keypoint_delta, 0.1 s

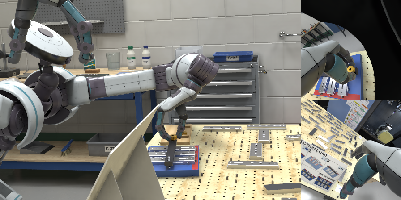R -191 78 903, 0 100 0, 98 0 -22, 119, tips 21 -14 152, 30 130 154, 6 130 155. L 52 450 1657, 0 100 -2, 96 1 29, 19, tips 21 -38 153, 33 -77 154, 9 -78 155. Camera 521, -1 19 98, 100 6 0

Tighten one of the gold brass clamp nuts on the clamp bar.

R499499500500501501500500501t500500500i500500500m500500500 L499499498487499491515500519t502478493i499509497m500511496
